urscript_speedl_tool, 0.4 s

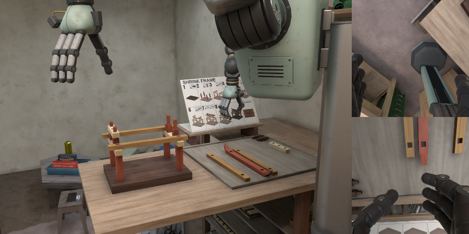R 259 375 1514, 0 100 0, -93 0 -38, 34, tips 0 -27 145, 23 25 147, 0 25 147, -23 25 147. L -209 73 758, 0 100 0, 48 0 88, 126, tips 0 76 145, 23 -74 147, 0 -74 147, -23 -74 147. Base. Camera 559, -1 24 97, 100 3 0

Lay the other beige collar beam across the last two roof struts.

speedl(in_tool([0.077, -0.211, 0.057, 0.01, -0.01, -0.02]), a=5) # right
rq_move(186) # right
set_thumb([0.000, 0.000, 0.000]) # right
set_index([0.000, 0.000, 0.000]) # right
set_middle([0.000, 0.000, 0.000]) # right
set_ring([0.000, 0.000, 0.000]) # right
speedl(in_tool([0.000, 0.000, 0.000, 0.00, 0.00, 0.00]), a=5) # left
rq_move(0) # left
set_thumb([0.000, 0.000, 0.000]) # left
set_index([0.000, 0.000, 0.000]) # left
set_middle([0.000, 0.000, 0.000]) # left
set_ring([0.000, 0.000, 0.000]) # left
set_base([0.000, 0.000, 0.000])
